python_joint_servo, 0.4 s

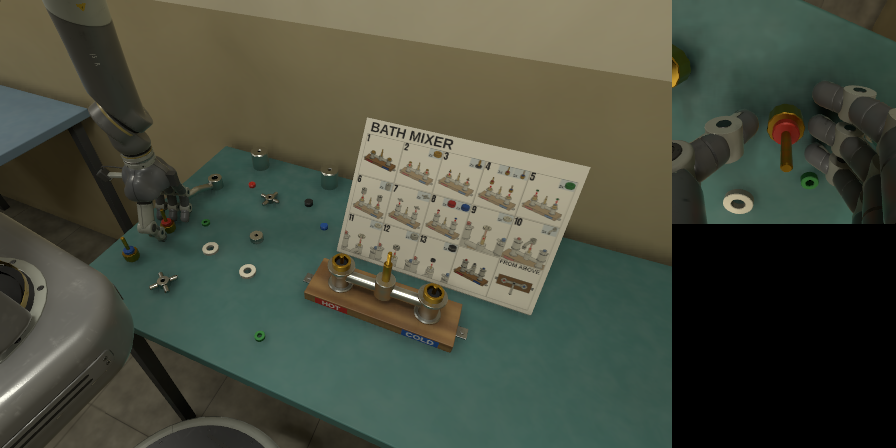R joints -29 54 10 111 -34 20 33, 438 291 27, 0 0 -100, 91 41 0, 42, tips 0 -34 176, 30 31 178, 0 31 178, -30 31 178. Torso joints 908. Camera 72 -367 661, 62 34 -70, 49 -87 1
arm.servo_j([-0.499, 0.944, 0.178, 1.939, -0.588, 0.349, 0.576])
arm.gripper.move(0.042)
arm.move_thumb(0.000, -0.034, 0.176)
arm.move_index(0.030, 0.031, 0.178)
arm.move_middle(0.000, 0.031, 0.178)
arm.move_ring(-0.030, 0.031, 0.178)
torso.move(0.908)

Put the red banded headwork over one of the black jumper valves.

arm.servo_j([-0.501, 0.944, 0.176, 1.940, -0.588, 0.348, 0.577])
arm.gripper.move(0.029)
arm.move_thumb(0.000, -0.030, 0.175)
arm.move_index(0.030, 0.029, 0.178)
arm.move_middle(0.000, 0.029, 0.178)
arm.move_ring(-0.030, 0.029, 0.178)
